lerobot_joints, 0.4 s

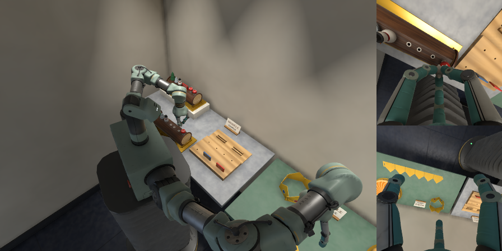R joints -11 125 18 85 -97 120 56, 386 -505 468, 0 0 -100, 0 100 0, 142, tips 0 -82 147, 71 41 147, -71 41 147. L joints 90 71 -97 135 -127 101 20, 341 314 175, 1 -1 -100, 98 -21 1, 10, tips 0 12 147, 11 -7 146, -12 -8 146. Torso joints 480. Base. Camera -54 -579 1193, 30 61 -73, 89 -45 -1
{"right_j1.pos": -10.6, "right_j2.pos": 124.8, "right_j3.pos": 18.5, "right_j4.pos": 85.2, "right_j5.pos": -97.1, "right_j6.pos": 120.2, "right_j7.pos": 55.5, "right_grip.pos": 100, "right_thumb_x.pos": 0.0, "right_thumb_y.pos": -81.8, "right_thumb_z.pos": 146.7, "right_index_x.pos": 70.7, "right_index_y.pos": 40.8, "right_index_z.pos": 146.7, "right_middle_x.pos": -70.7, "right_middle_y.pos": 40.8, "right_middle_z.pos": 146.7, "left_j1.pos": 89.7, "left_j2.pos": 71.0, "left_j3.pos": -97.4, "left_j4.pos": 134.7, "left_j5.pos": -127.1, "left_j6.pos": 100.9, "left_j7.pos": 20.5, "left_grip.pos": 7, "left_thumb_x.pos": 0.0, "left_thumb_y.pos": 12.1, "left_thumb_z.pos": 146.6, "left_index_x.pos": 10.7, "left_index_y.pos": -6.5, "left_index_z.pos": 146.1, "left_middle_x.pos": -12.4, "left_middle_y.pos": -7.6, "left_middle_z.pos": 146.3, "t1.pos": 480.4, "forward.pos": 0.0, "left.pos": 0.0, "turn_left.pos": 0.0}

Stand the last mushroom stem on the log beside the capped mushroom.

{"right_j1.pos": -10.8, "right_j2.pos": 124.9, "right_j3.pos": 18.6, "right_j4.pos": 85.0, "right_j5.pos": -97.1, "right_j6.pos": 120.1, "right_j7.pos": 55.5, "right_grip.pos": 100, "right_thumb_x.pos": 0.0, "right_thumb_y.pos": -81.8, "right_thumb_z.pos": 146.7, "right_index_x.pos": 70.7, "right_index_y.pos": 40.8, "right_index_z.pos": 146.8, "right_middle_x.pos": -70.7, "right_middle_y.pos": 40.8, "right_middle_z.pos": 146.8, "left_j1.pos": 85.4, "left_j2.pos": 74.2, "left_j3.pos": -99.3, "left_j4.pos": 135.0, "left_j5.pos": -130.3, "left_j6.pos": 96.7, "left_j7.pos": 19.9, "left_grip.pos": 0, "left_thumb_x.pos": 0.0, "left_thumb_y.pos": 5.1, "left_thumb_z.pos": 142.6, "left_index_x.pos": 3.7, "left_index_y.pos": -2.5, "left_index_z.pos": 142.1, "left_middle_x.pos": -3.4, "left_middle_y.pos": -1.6, "left_middle_z.pos": 141.3, "t1.pos": 480.3, "forward.pos": -0.1, "left.pos": 0.0, "turn_left.pos": 0.0}
